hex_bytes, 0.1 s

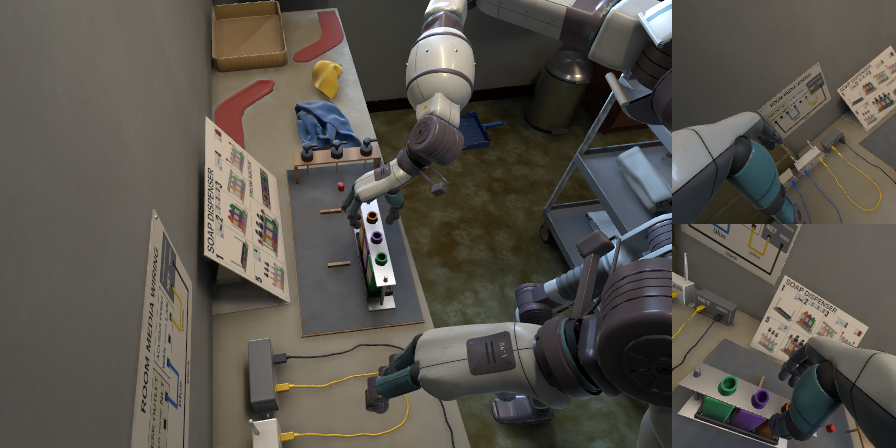R 87 878 661, 1 100 -3, -100 1 0, 55, tips 21 20 153, 34 96 154, 9 95 154. L 122 541 163, 0 100 0, 100 0 -2, 119, tips 21 13 152, 30 -130 154, 6 -130 154. Base. Camera 1054, 0 81 59, 100 0 0

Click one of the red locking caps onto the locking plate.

71987B7EF7F68049A391780181F8008007E17FB8007DA801800800800800800800000800800800800800800800800800800800800
